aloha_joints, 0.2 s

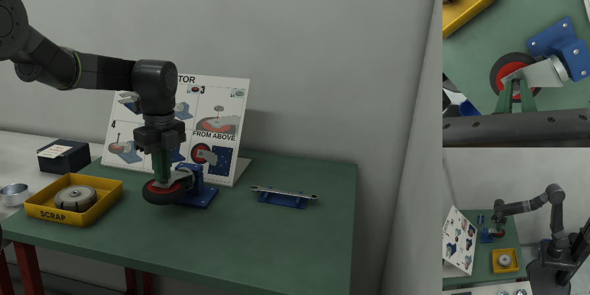R joints -9 29 76 0 75 111, 566 13 107, 0 0 -100, 98 -22 0, 12. Torso joints 341. Base. Camera -78 -539 518, 79 48 -38, 52 -85 0
[-0.154, 0.506, 1.325, 0.002, 1.308, 1.945, 0.11, 0.341, 0.000, 0.000, 0.000]

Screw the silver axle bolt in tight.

[-0.153, 0.506, 1.328, 0.001, 1.306, 2.408, 0.00, 0.341, 0.000, 0.000, 0.000]
